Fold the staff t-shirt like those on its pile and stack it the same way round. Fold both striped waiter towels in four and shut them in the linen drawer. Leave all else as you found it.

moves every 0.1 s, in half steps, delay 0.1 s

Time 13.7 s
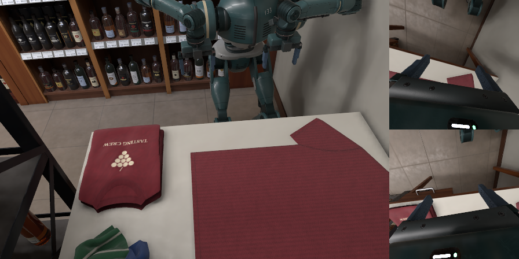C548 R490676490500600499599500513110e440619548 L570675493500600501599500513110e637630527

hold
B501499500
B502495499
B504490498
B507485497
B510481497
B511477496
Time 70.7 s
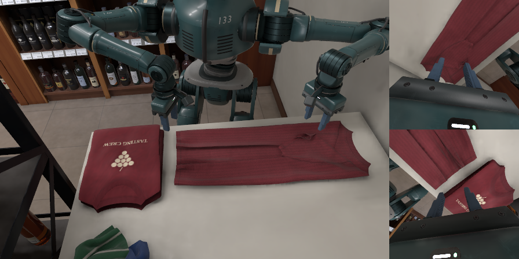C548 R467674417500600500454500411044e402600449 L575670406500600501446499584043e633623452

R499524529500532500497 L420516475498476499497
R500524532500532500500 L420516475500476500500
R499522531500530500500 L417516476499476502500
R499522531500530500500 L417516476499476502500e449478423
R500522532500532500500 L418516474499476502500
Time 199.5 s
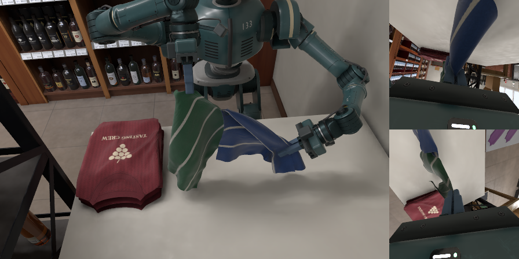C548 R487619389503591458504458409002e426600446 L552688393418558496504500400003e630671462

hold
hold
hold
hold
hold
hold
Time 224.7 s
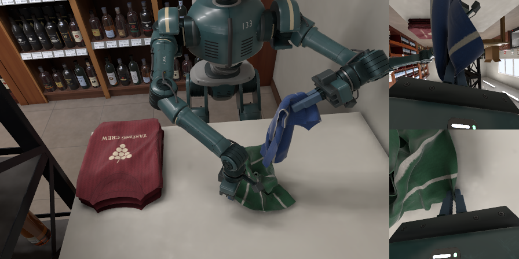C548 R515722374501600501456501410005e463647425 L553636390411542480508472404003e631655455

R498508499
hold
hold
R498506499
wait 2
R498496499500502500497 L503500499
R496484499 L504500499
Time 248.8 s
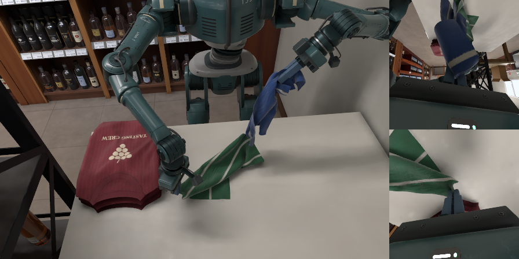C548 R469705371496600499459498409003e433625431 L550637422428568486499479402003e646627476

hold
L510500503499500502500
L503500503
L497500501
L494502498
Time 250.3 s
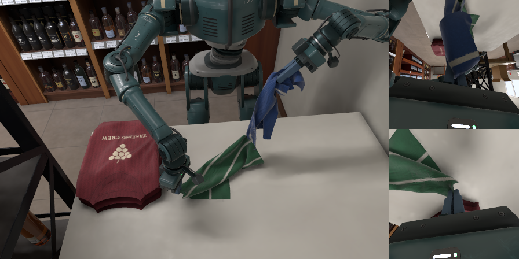C548 R470705371495600499459498409003e433625431 L549637422427567486499479402003e645628474

R506500500 B499498500
R513500498 B499496501
R518500497 B498493501
R518500497 B497491500
R518500495 B497488500
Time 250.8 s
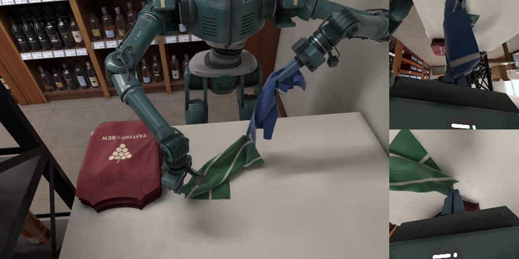C548 R471705371495600499460497409003e434626430 L549637423427567485500478402003e643627475

R523500495 B497487500
R527500494 B496486500
R527500494 B495486500
R527498494 B496485501
R528500492 B496486501
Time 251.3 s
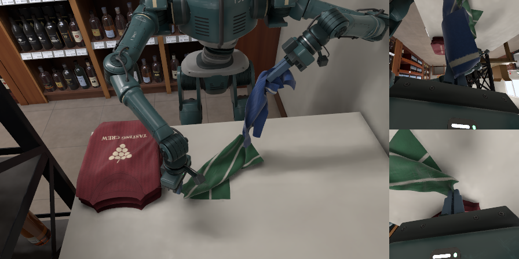C548 R471705372495600499460497409003e432627430 L541637425427567485500478402003e635627477

R528500492 B496487500
R525500495 B496488500
R520498496498502499500 B497489500
R516500495 B498490500
R512500495500500500500 B498493500
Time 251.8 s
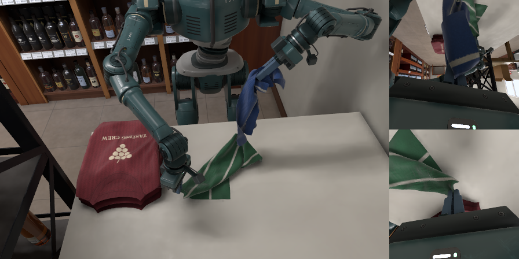C548 R470705372495600499459497409003e432627431 L534637426427567485500478402003e628627478

R509500499 B498496501
R506500500
hold
hold
hold
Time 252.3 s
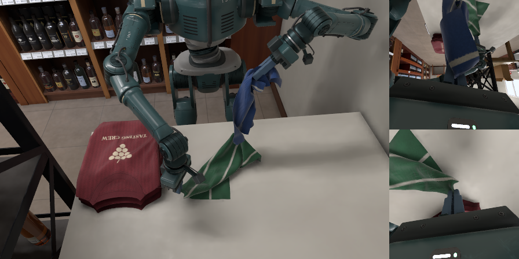C548 R471705372495600499459497409003e432628431 L533637427427567485500478402003e628627479

hold
hold
hold
hold
hold
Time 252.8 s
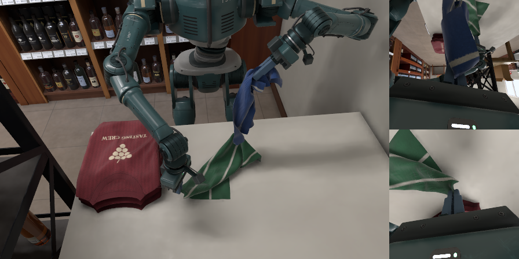C548 R471705372495600499459497409003e432628431 L533637427427567485500478402003e628627479

hold
hold
hold
hold
hold
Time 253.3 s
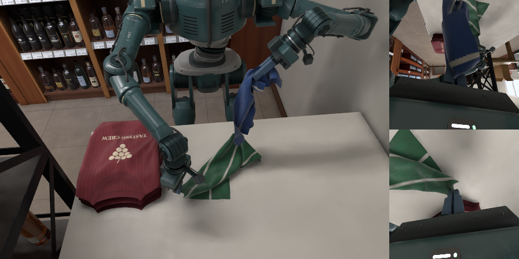C548 R471705372495600499459497409003e432628431 L533637427427567485500478402003e628627479

hold
hold
hold
hold
hold
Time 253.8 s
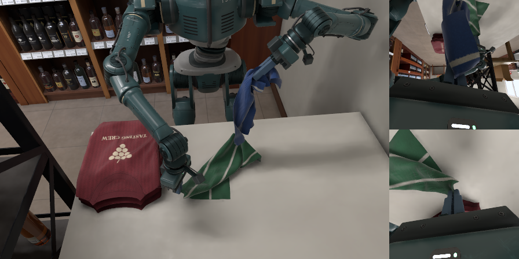C548 R471705372495600499459497409003e432628431 L533637427427567485500478402003e628627479

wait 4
L492510499501500498500
L479522500501498496500
L466536500502498494500
L460546500502498494500
L456552501504496493500
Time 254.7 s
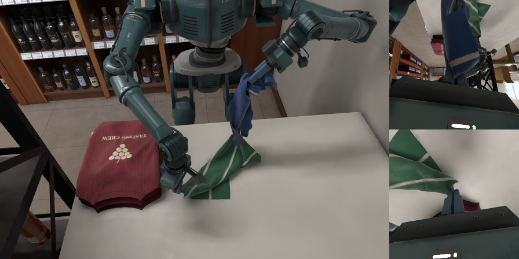C548 R471705372495600499459497409003e432628431 L528643427430570485500480402003e624630474

L458552501504496493500
L461554502502496492500
L470558503503496490500
L484564505502496488500
L496566507502494488500
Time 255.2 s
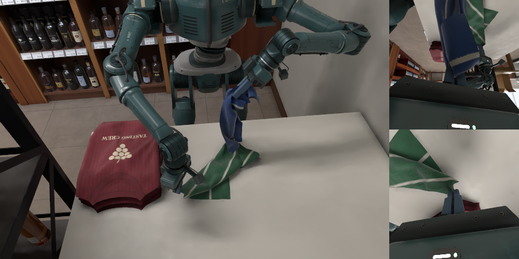C548 R471705372495600499459497409003e432628431 L518658427436575485502483402003e618636467

L508566509502492488500
L520564510500494487500
L532562512502494486500
L540558513504492487500
L544552512504492489500
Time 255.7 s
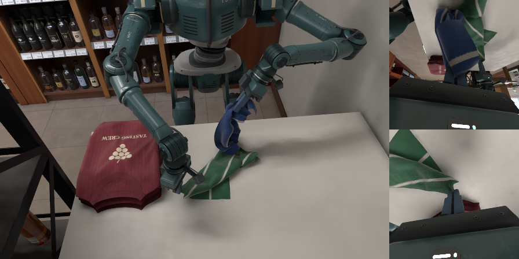C548 R471705372495600499459497409003e432628431 L524677431448583483507484402003e620640472

L548548513506492489500
L551546512506492489500
L551546512505492491500e521490534
L550546514505492491500e521488534
L553546513506492489500
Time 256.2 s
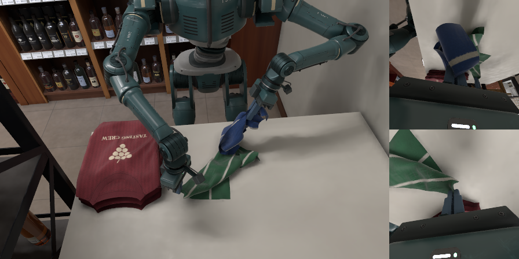C548 R471705372495600499459497409003e432628431 L536689434456588483512488402003e626638481

L553546513506494489500
L554544515506494489500
L554542515506492487500
L556542516509492486500
L555542518509492486500
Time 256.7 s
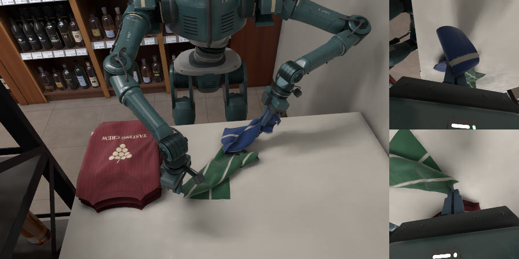C548 R471705372495600499459497409003e432628431 L550701438467593486518491402003e629637489

L553540517508494488500
L544532514507494490500
L532522510504496493500
L515512505501498496500
hold
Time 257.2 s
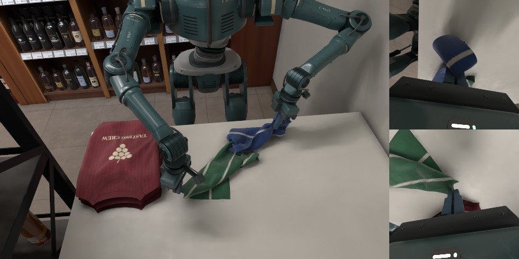C548 R471705372495600499459497409003e432628431 L562710442476596490522495403003e631635493

L500500500
hold
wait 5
L500500500500500500540
L500500500500500500540
L500500500500500500540
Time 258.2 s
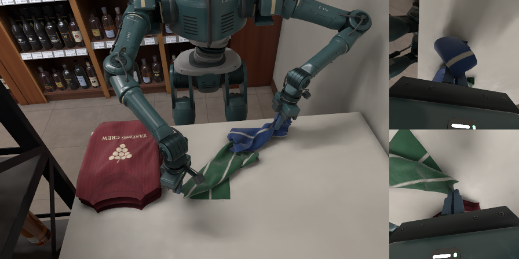C548 R471705372495600499459497409003e432628431 L562710442476597490522495403014e631636493

L500500500500500500540
L500500500500500500540
L500500500500500500540
L500500500500500500540
L500500500500500500535
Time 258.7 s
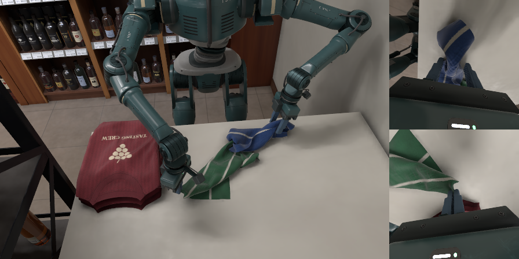C548 R471705372495600499459497409003e432628431 L562710442476597490522495403059e631636493

hold
hold
hold
hold
hold
